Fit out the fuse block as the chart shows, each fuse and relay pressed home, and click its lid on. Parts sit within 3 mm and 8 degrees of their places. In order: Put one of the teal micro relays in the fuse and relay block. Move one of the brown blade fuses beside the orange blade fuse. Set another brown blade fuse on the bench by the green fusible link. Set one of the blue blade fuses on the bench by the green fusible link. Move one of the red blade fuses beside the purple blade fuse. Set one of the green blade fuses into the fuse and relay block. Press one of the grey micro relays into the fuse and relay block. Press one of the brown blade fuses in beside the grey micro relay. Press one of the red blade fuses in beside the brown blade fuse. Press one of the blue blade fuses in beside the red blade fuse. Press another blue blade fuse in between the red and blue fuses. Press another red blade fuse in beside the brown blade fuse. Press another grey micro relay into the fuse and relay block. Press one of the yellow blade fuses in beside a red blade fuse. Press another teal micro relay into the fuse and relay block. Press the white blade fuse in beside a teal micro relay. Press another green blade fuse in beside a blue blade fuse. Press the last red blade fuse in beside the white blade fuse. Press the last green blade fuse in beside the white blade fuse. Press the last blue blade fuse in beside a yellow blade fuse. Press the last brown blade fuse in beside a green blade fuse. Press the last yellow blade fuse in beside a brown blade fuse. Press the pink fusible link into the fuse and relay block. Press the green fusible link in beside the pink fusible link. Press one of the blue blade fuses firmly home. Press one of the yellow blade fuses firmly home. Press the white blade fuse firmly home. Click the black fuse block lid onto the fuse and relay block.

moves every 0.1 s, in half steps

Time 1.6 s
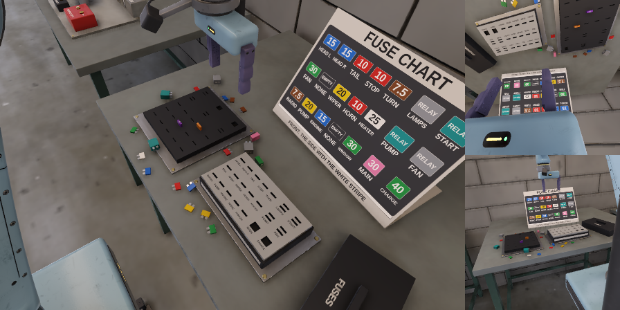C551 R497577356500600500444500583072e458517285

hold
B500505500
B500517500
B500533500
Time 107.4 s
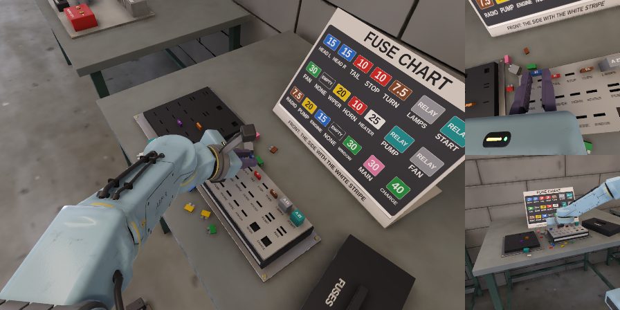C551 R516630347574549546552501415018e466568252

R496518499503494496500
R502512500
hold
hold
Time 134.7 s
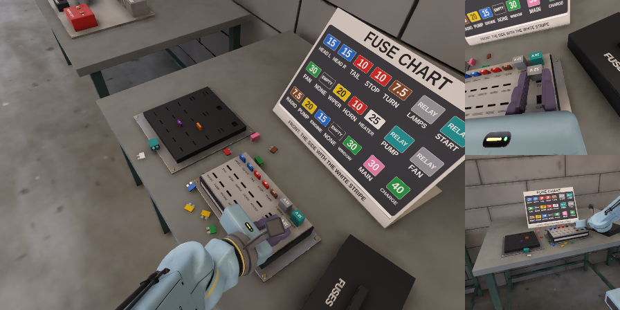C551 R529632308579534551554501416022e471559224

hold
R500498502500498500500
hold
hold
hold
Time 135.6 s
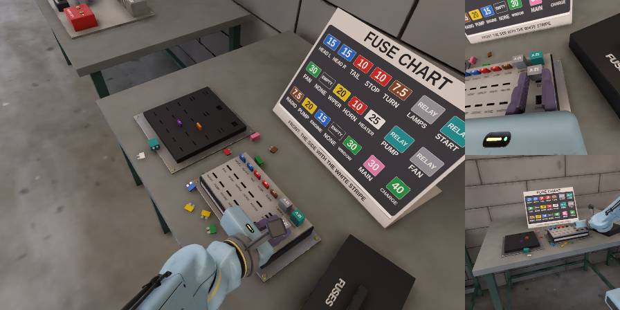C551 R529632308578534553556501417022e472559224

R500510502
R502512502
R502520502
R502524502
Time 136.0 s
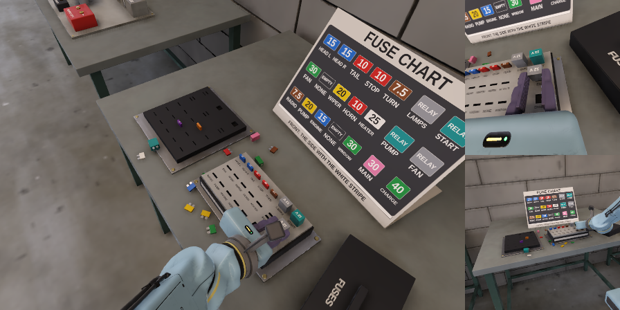C551 R529634308578533554556502417022e472559226

R504524501
hold
hold
R502508502498500502500
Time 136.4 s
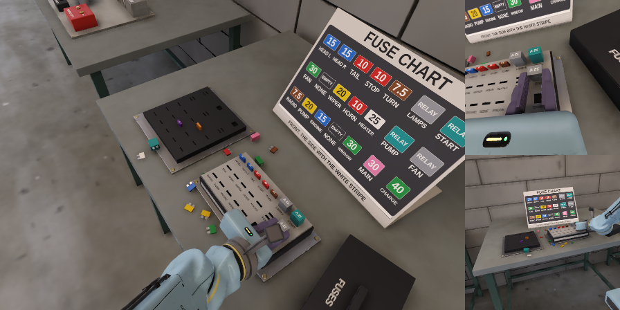C551 R529635308578532554556502417022e472560227

R500504500500500500510
R500502500500500500504
R500498500
hold
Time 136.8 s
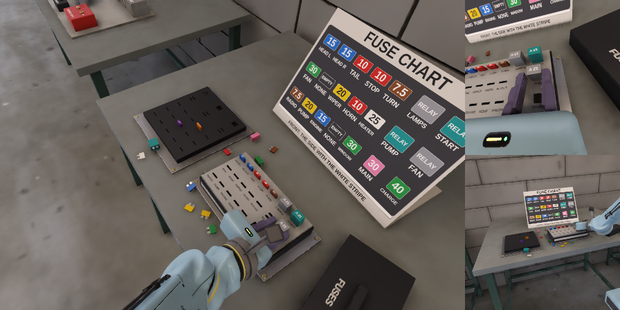C551 R529635308578532554556502417026e472560227

hold
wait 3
R496494497
R489486491
R487470490
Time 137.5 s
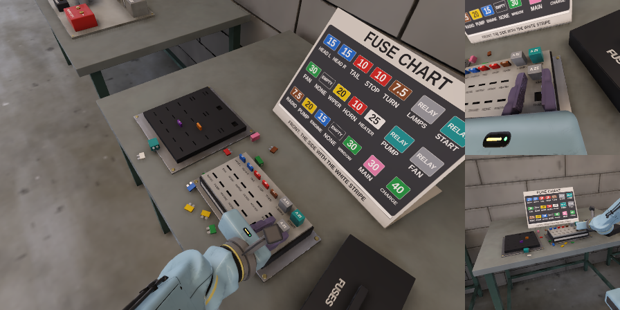C551 R528633307578532554556502417026e472559224

R487458492502502502500
R484462498509512509500
R480480504516524518500
R473492513526536529500
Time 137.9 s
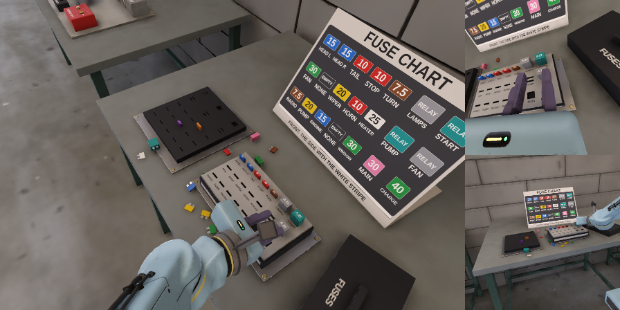C551 R524626307580534549548511413026e471558218

R464496515535546538500
R458500517537548540500
R458502519537550542500
R456504522537550542500
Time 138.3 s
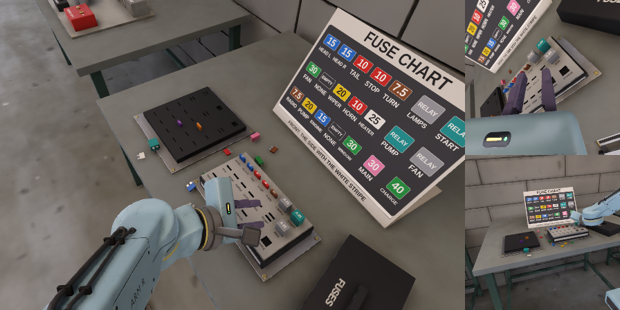C551 R515626310582548530507545411026e469559225

R454504522537550542500
R454504522537550542500
R454504522537550542500
R455506524537550540500
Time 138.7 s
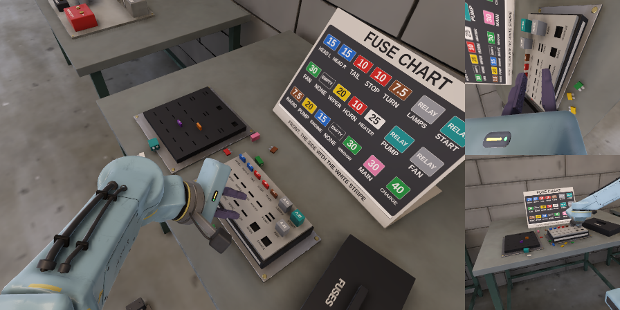C551 R506627315575564518464561430026e467561231

R457506524535548540500e489506522
R455508526537548542500
R455508524537548542500
R457510526537550542500
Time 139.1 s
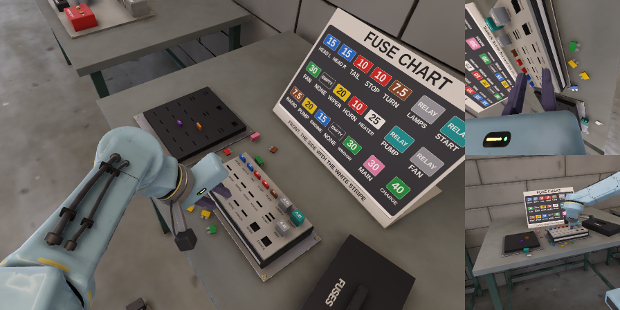C551 R495628321555583514422556474026e466562236

R457510526537550540500
R457514526537550540500
R459516525539548539500
R459524525539548541500
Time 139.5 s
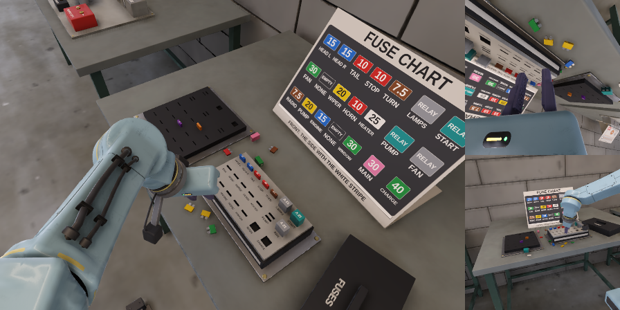C551 R487631326537591520407535515026e466562237

R459530523537548540500
R466544518528536531500
R475550513519522520500
R489542507509512511500
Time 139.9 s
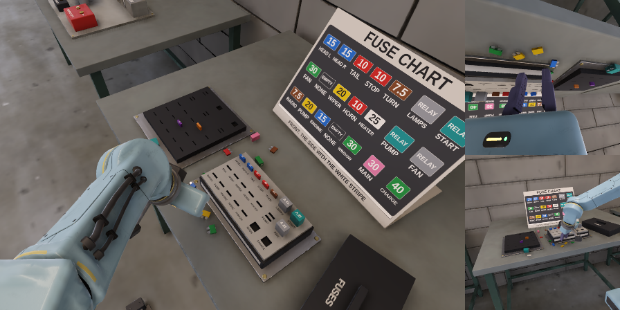C551 R479639330522592534413503549026e466562237

R496526502
hold
hold
hold
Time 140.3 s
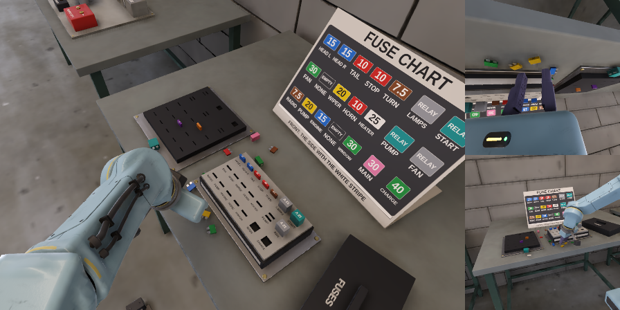C551 R478644331520591535414499552026e465563239

R500500500
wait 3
R500514500502500498500
R500526500504498498500
R500528500
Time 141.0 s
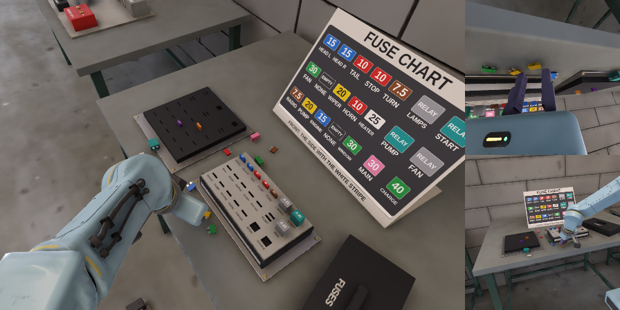C551 R478647331521591537414499551026e465563240

R502520500
R502514500
R500510498500500498492
R500506498
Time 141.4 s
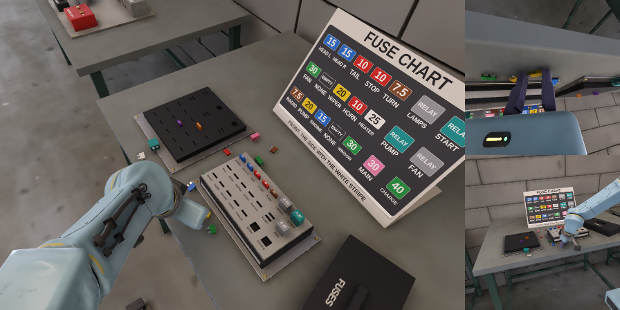C551 R478650331522590537414500551021e465563241

R502502500
hold
R502500500500500500491
R502500500500500500491
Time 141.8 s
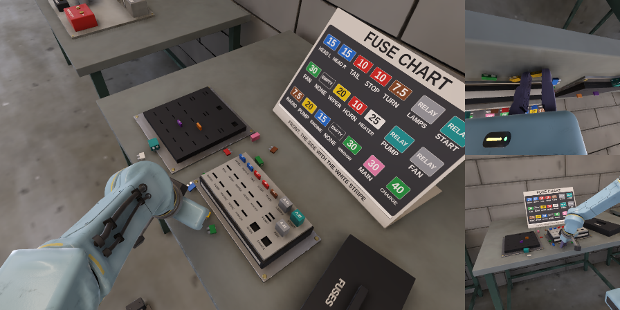C551 R478650331522590537414500551019e465563241

R502500500500500500491
R500500500
hold
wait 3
R500480500
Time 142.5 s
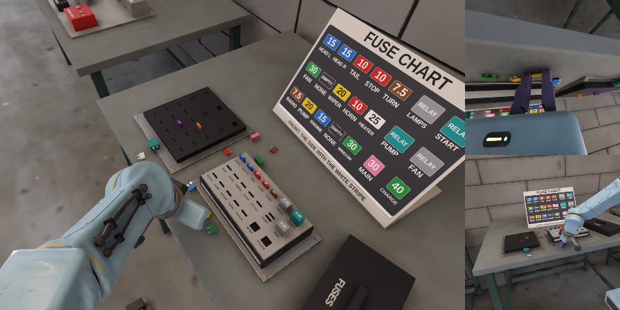C551 R478650331522590537414500551018e465563241

R502458500498498498500
R508448501484480486500
R516450502470458469500
R520460502463450462500
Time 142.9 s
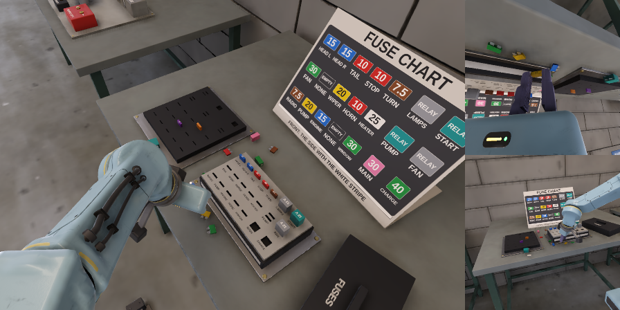C551 R480641331525591532409511540018e465563239

R524470501463448460500
R527480505463448460500
R529484504463448460500
R529488503463448460500
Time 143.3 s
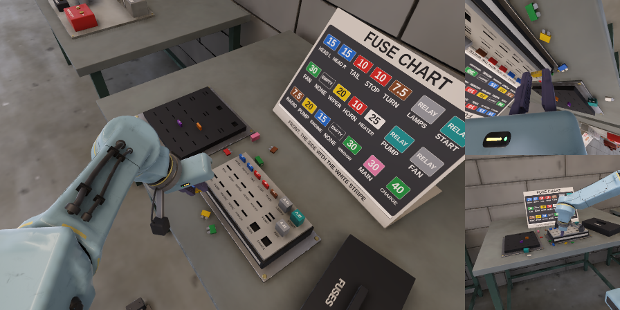C551 R486634331545588518412547489018e464565244

R531490502463448460500
R531490502463448460500
R533490504463446458500e487504506
R533492504463448460500
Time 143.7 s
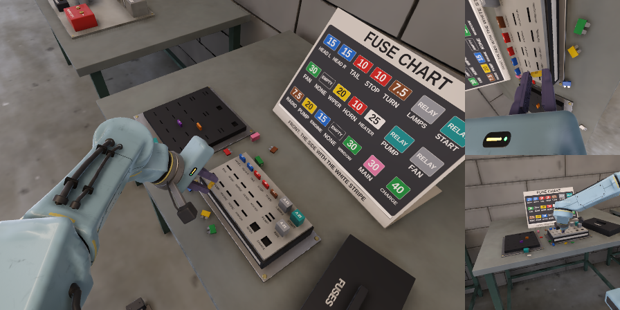C551 R493632332563576517443560443018e462566247

R533494504463448460500
R535494504463448460500
R533494506463448460500
R533496508463448460500
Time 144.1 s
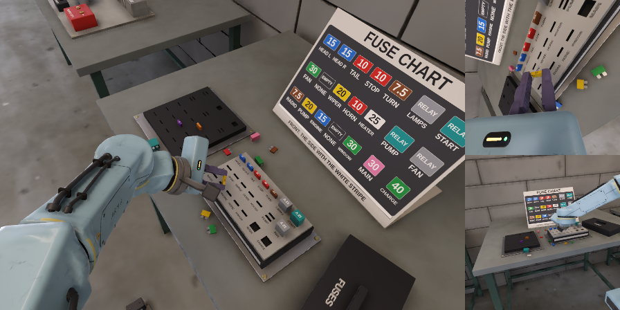C551 R500631333575562523484551415018e462566246

R533498508465448460500
R533498508465446460500
R531500508465448462500
R531506506468454466500
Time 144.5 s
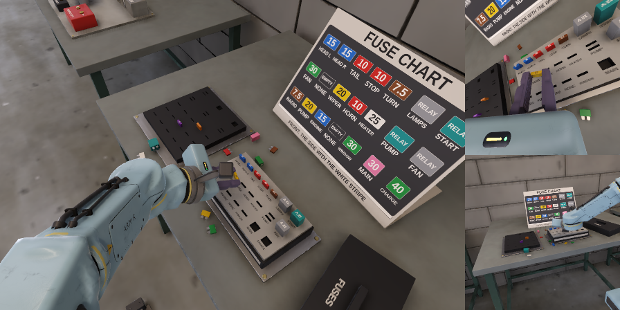C551 R507630335579547540533522408018e463565244

R525512507474464473500
R515516504486478484500
R506518501
hold
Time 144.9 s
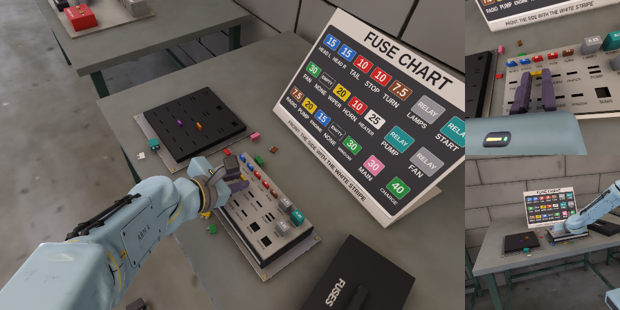C551 R511634336576541550555501417018e464565244

R500504500
hold
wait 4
R500502500
R500504500498500502500
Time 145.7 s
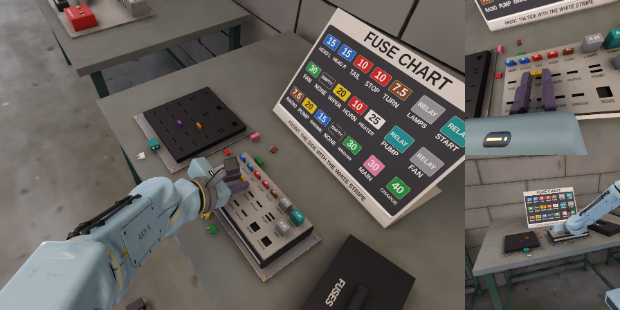C551 R511634336576541550555501416018e464565245

R502508502
R502508502
R500510500
R500514500
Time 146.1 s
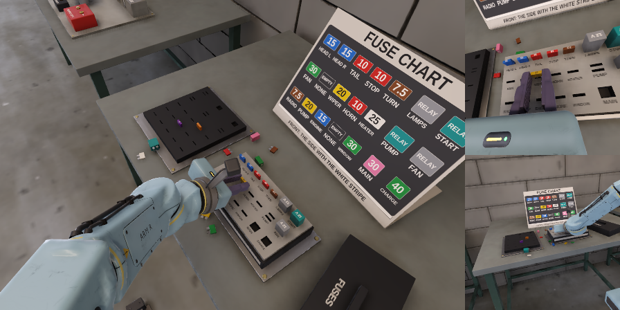C551 R512636336576542550555501416018e464565246

R500518500
R500522500
hold
hold
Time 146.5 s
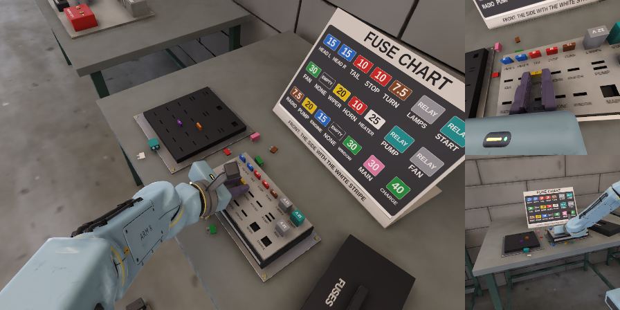C551 R512637336576541551555502416018e464566247

hold
R502508500498500502500
R502504498500500500510
R502502498500500500505
hold
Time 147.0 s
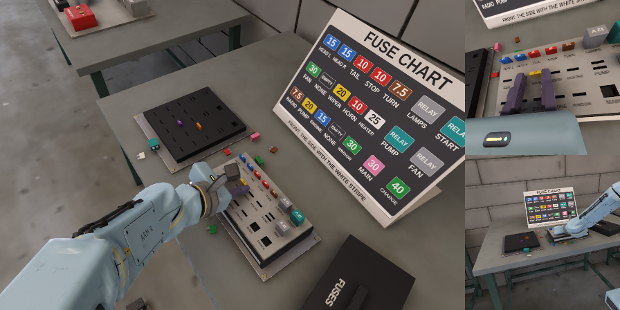C551 R512638336576540551555502416028e464566247

hold
hold
hold
R496494497
R489486491
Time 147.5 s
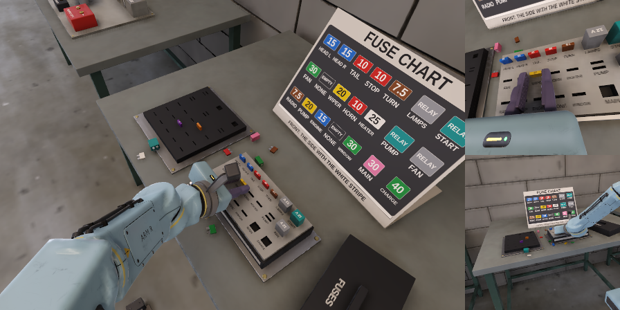C551 R511637335576541551555502416023e464565246

R487472490
R487462492
R484468502497502504500
R475478513493502509515
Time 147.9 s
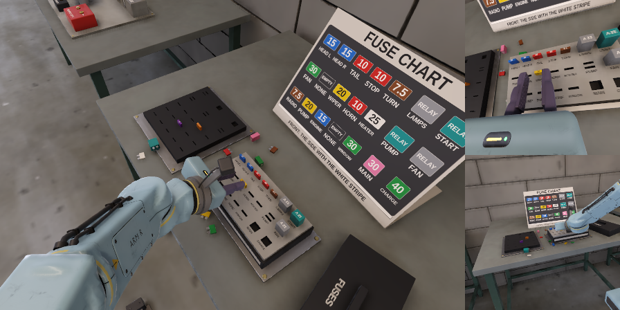C551 R508630334576542550554502416023e464563241

R453484530488504518500
R429488543483506526500
R408494558478508535500
R397496563477508539500
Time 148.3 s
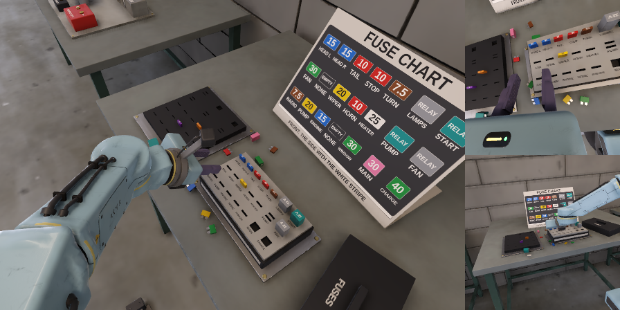C551 R494627343568561541550501414038e462566247

R391500566477506539500
R393504566479506539500
R403508562480506537500
R408512558482506534500
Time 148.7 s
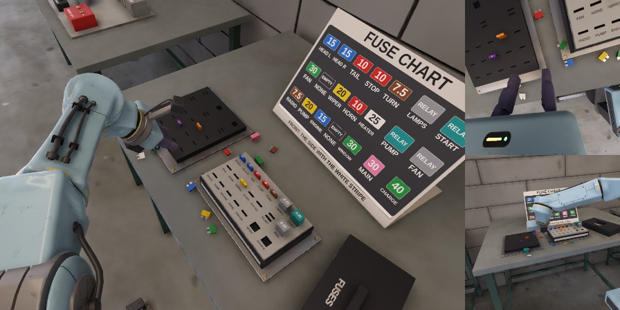C551 R470628358548584526546501411038e458576264

R416516553484506530500
R425524548487506526500
R446528535490504519500
R474524517
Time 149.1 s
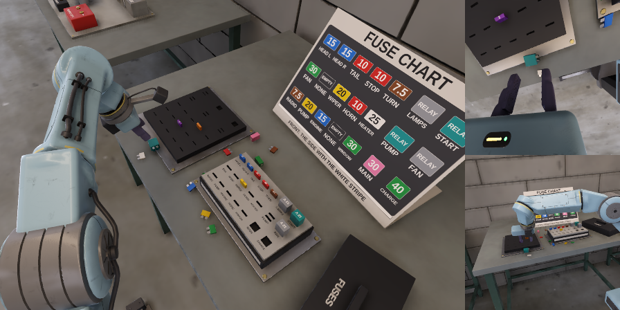C551 R455632367533593516542500409038e455589280

R495518507
hold
hold
hold
hold
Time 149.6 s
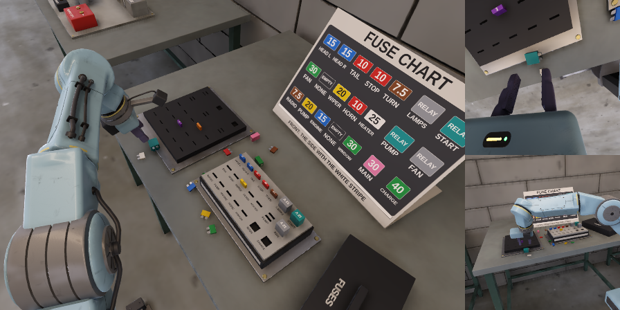C551 R453635368531594515542500409038e454590281

hold
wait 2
R509522505502500502500
R515546510506502501500
R520554512506502501500
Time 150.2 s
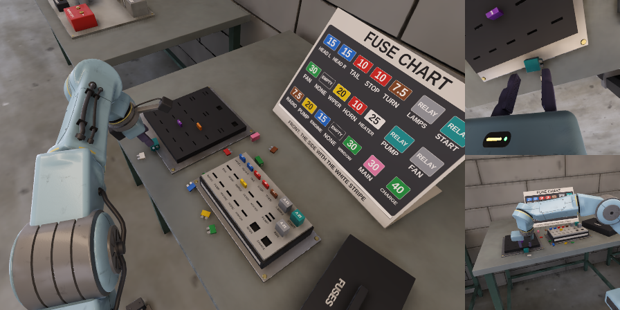C551 R455641370530594517541503409038e456590281

R517548508506502503500
R513538504
R502524502
R498514502
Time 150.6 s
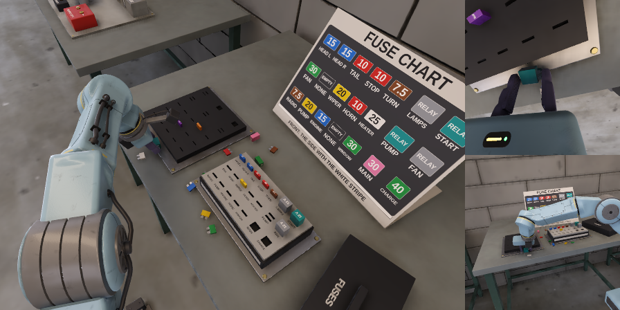C551 R457649371529594519541505409038e458590281

R500510500500500500496
R500506500
R498500502
R500502502500500500495
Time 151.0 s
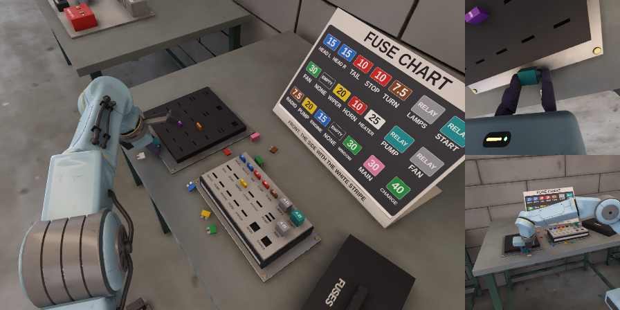C551 R457649371529594519541506409033e458590282

R500502502
R500502500500500500492
hold
hold
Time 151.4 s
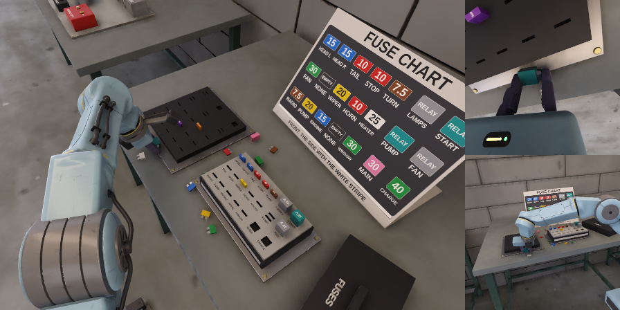C551 R457649371529594519541506409032e458590282

R500502500500500500504
hold
hold
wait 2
R503484496498498500500
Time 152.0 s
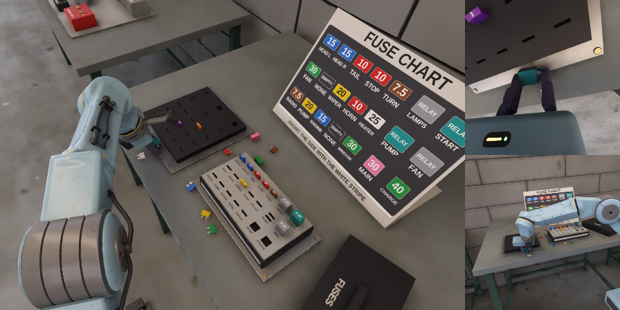C551 R457649371529594519541506409032e458590281

R506470485
R518468451498494498500e506452453
R530480420496488499500
R540488398496486499500
